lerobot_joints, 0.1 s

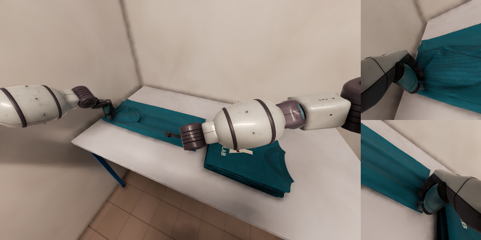R joints 121 27 -115 123 -140 88 -60, 626 0 24, 6 -1 -100, 97 -24 6, 18, tips 23 40 152, 30 78 154, 6 79 154. L joints 116 73 -105 93 56 -47 58, 766 567 23, -1 0 -100, -94 -35 1, 13, tips 22 -41 153, 30 -75 154, 6 -74 154. Torso joints 405. Base. Head 9 43. Camera 227 12 562, 72 11 -68, 15 -99 0
{"right_j1.pos": 120.9, "right_j2.pos": 27.3, "right_j3.pos": -114.7, "right_j4.pos": 123.3, "right_j5.pos": -139.9, "right_j6.pos": 87.6, "right_j7.pos": -60.2, "right_grip.pos": 15, "right_thumb_x.pos": 22.6, "right_thumb_y.pos": 40.1, "right_thumb_z.pos": 152.2, "right_index_x.pos": 30.0, "right_index_y.pos": 77.7, "right_index_z.pos": 153.6, "right_middle_x.pos": 5.6, "right_middle_y.pos": 78.8, "right_middle_z.pos": 153.8, "left_j1.pos": 116.2, "left_j2.pos": 73.3, "left_j3.pos": -105.1, "left_j4.pos": 93.2, "left_j5.pos": 55.9, "left_j6.pos": -47.3, "left_j7.pos": 57.7, "left_grip.pos": 11, "left_thumb_x.pos": 21.9, "left_thumb_y.pos": -40.9, "left_thumb_z.pos": 153.2, "left_index_x.pos": 29.7, "left_index_y.pos": -75.2, "left_index_z.pos": 153.9, "left_middle_x.pos": 5.9, "left_middle_y.pos": -74.3, "left_middle_z.pos": 153.8, "t1.pos": 405.3, "forward.pos": 0.0, "left.pos": 0.0, "turn_left.pos": 0.0, "pan.pos": 8.5, "tilt.pos": 43.0}

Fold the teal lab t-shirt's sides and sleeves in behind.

{"right_j1.pos": 120.8, "right_j2.pos": 26.7, "right_j3.pos": -114.5, "right_j4.pos": 122.6, "right_j5.pos": -139.7, "right_j6.pos": 87.6, "right_j7.pos": -60.3, "right_grip.pos": 10, "right_thumb_x.pos": 21.9, "right_thumb_y.pos": 44.8, "right_thumb_z.pos": 151.0, "right_index_x.pos": 29.9, "right_index_y.pos": 75.4, "right_index_z.pos": 153.3, "right_middle_x.pos": 6.3, "right_middle_y.pos": 77.6, "right_middle_z.pos": 153.0, "left_j1.pos": 116.1, "left_j2.pos": 73.3, "left_j3.pos": -105.2, "left_j4.pos": 93.1, "left_j5.pos": 55.9, "left_j6.pos": -47.1, "left_j7.pos": 57.6, "left_grip.pos": 12, "left_thumb_x.pos": 21.7, "left_thumb_y.pos": -40.1, "left_thumb_z.pos": 153.4, "left_index_x.pos": 29.7, "left_index_y.pos": -75.6, "left_index_z.pos": 154.0, "left_middle_x.pos": 5.9, "left_middle_y.pos": -75.3, "left_middle_z.pos": 154.2, "t1.pos": 405.1, "forward.pos": 0.2, "left.pos": -0.1, "turn_left.pos": 0.0, "pan.pos": 8.5, "tilt.pos": 43.1}
